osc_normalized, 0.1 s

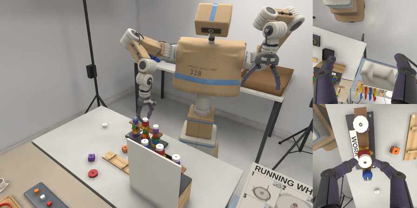R 401 -290 966, 0 0 -100, 87 -49 0, 33, tips 0 -25 146, 0 24 146. L 376 250 1237, 3 0 -100, -1 100 0, 126, tips 0 75 146, 0 -74 147. Base. Camera 1353 46 1630, -84 -24 -49, -28 96 1

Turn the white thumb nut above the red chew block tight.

[-0.001, 0.001, -0.003, 0.000, 0.001, -0.076, 0.60, 0.000, 0.013, 0.000, 0.000, -0.013, 0.000, 0.000, 0.000, 0.000, 0.000, 0.000, 0.000, -1.00, 0.000, 0.000, 0.000, 0.000, 0.000, 0.000, 0.000, 0.000, 0.000]
